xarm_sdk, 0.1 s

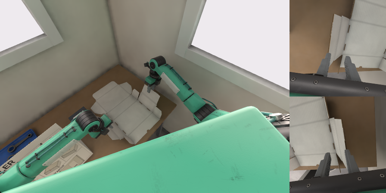R 590 -226 963, -9 18 -98, 44 -88 -20, 33. L 407 96 962, 11 -17 -98, 44 -88 21, 33. Base. Camera 121 -23 1654, 52 -18 -84, -32 -95 0
right.set_servo_cartesian([590.0, -226.4, 962.8, -168.3, 0.1, 26.7])
right.set_gripper_position(258)
left.set_servo_cartesian([407.4, 95.8, 961.8, 168.1, -1.3, 26.8])
left.set_gripper_position(256)
base.move(0.0, 0.0, 0.0)

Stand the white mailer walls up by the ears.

right.set_servo_cartesian([627.5, -209.2, 972.3, -167.7, 0.2, 26.7])
right.set_gripper_position(281)
left.set_servo_cartesian([372.6, 80.2, 970.8, 167.3, -5.9, 27.9])
left.set_gripper_position(279)
base.move(0.1, 0.0, 0.0)
